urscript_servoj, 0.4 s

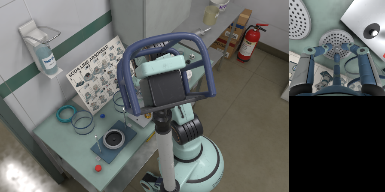R joints 25 31 111 8 31 -130, 398 -198 28, 0 0 -100, -16 99 0, 29, tips 0 -23 146, 20 11 146, -19 11 147. Torso joints 247. Base. Camera -225 551 1283, 37 -47 -80, -78 -62 0
servoj([0.4352, 0.5343, 1.9307, 0.1371, 0.5329, -2.2756])
rq_move(203)
set_thumb([0.000, -0.023, 0.146])
set_index([0.020, 0.011, 0.146])
set_middle([-0.019, 0.011, 0.147])
set_torso([0.247])
set_base([0.000, 0.000, 0.0000])

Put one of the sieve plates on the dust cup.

servoj([0.4348, 0.5401, 1.9312, 0.1385, 0.5261, -2.2769])
rq_move(219)
set_thumb([0.000, -0.019, 0.146])
set_index([0.016, 0.009, 0.146])
set_middle([-0.014, 0.008, 0.147])
